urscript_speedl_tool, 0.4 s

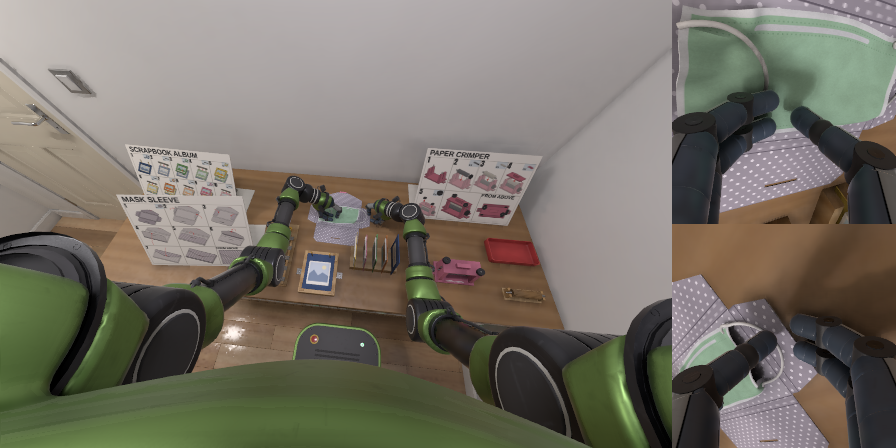R 157 836 520, -26 91 31, 68 40 -61, 11, tips 0 -14 145, 12 13 147, -12 14 148. L -11 840 521, 38 93 -2, 93 -38 -5, 9, tips 0 14 145, 12 -12 147, -12 -13 147. Base. Head 6 60. Camera 861, 0 87 50, 100 0 0

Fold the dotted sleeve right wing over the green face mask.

speedl(in_tool([-0.002, 0.003, 0.011, 0.00, 0.00, 0.00]), a=5) # right
rq_move(236) # right
set_thumb([0.000, 0.000, 0.000]) # right
set_index([0.000, 0.000, 0.000]) # right
set_middle([0.000, 0.002, 0.000]) # right
speedl(in_tool([0.000, 0.000, 0.000, 0.00, 0.00, 0.00]), a=5) # left
rq_move(228) # left
set_thumb([0.000, 0.000, 0.000]) # left
set_index([0.000, -0.003, -0.001]) # left
set_middle([0.000, 0.000, 0.000]) # left
set_base([0.000, 0.000, 0.000])
set_head([0.00, 0.00])
